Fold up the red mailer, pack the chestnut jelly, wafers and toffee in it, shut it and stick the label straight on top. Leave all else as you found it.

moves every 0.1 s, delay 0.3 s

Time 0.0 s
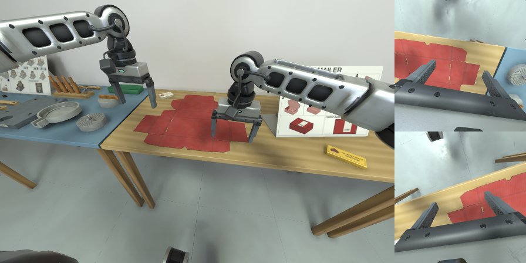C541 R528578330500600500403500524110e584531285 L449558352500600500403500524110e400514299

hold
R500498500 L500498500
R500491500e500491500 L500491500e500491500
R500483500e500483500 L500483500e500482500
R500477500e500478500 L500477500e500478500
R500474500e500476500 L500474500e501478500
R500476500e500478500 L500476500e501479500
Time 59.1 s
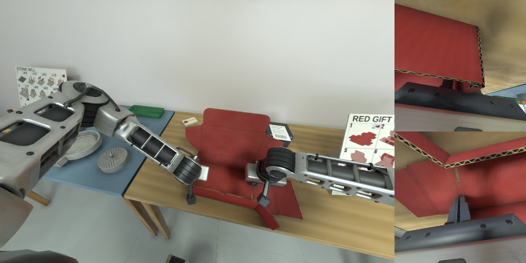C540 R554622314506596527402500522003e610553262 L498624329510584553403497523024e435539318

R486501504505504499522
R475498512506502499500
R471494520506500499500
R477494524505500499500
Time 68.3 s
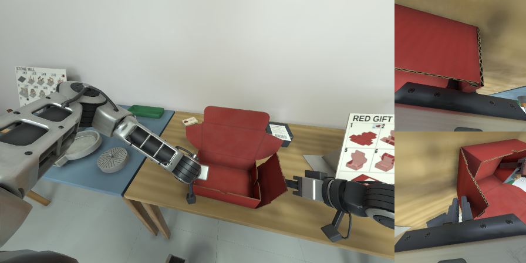C540 R566603306462571559410458493012e628541219 L498623329511585552403499523010e433539318

R487505503486497515500
hold
R498502501498500502500
hold
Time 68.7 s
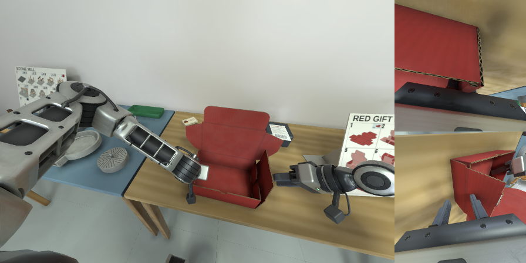C540 R562606307445575537420440502046e627541228 L498623329511585552403499523010e433539318

hold
hold
R490504502500500502500
R479506503500499503500
R474507503501499503500
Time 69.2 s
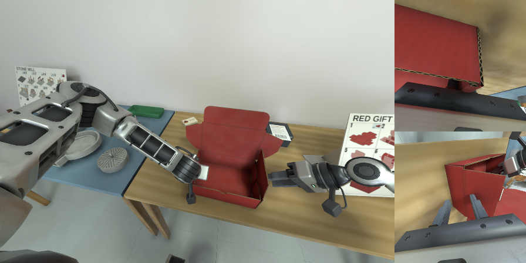C540 R560606307439573531424435505046e626542230 L498623329511585552403499523010e433539318

R474508501500499501500
R479509501497501492500 L500513503504498503500
R487511502494504481500
R494514502493505474504
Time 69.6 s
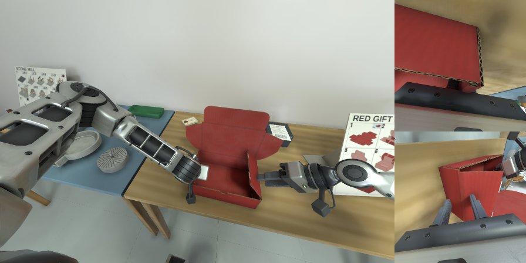C540 R552608308437570532427432504045e625545235 L498623329511585552403499523010e433539318

R494521503492506470500
R496525504493507470500
R498522504494507474500
R501519504497506475500e467500542
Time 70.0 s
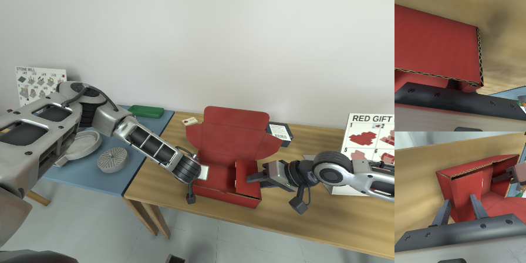C540 R548611308457585529413452511050e622541246 L498623329511585552403498523010e433539318

R507515507502507472500e463500540
R512510510507508473495e465501533
R513505510509507478500e474503522
R510503510509504487494e484503512
